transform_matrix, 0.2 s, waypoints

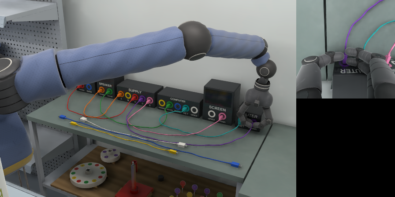R 936 -601 38, -5 10 -99, -24 96 11, 3, tips 0 -15 159, 15 8 160, -15 12 160. Base. Camera -395 -1182 824, 68 60 -42, 65 -76 -2
matrix: -0.969 -0.240 -0.053 0.936 -0.245 0.964 0.103 -0.601 0.026 0.113 -0.993 0.038; gripper: 0.003; thumb: 0.000 -0.015 0.159; index: 0.015 0.008 0.160; middle: -0.015 0.012 0.160
base: 0.000 0.000 0.000

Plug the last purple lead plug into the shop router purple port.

matrix: -0.969 -0.240 -0.051 0.938 -0.244 0.965 0.100 -0.600 0.025 0.109 -0.994 0.039; gripper: 0.000; thumb: 0.000 0.000 0.148; index: 0.015 -0.003 0.152; middle: -0.015 -0.001 0.152
base: 0.000 0.000 0.001
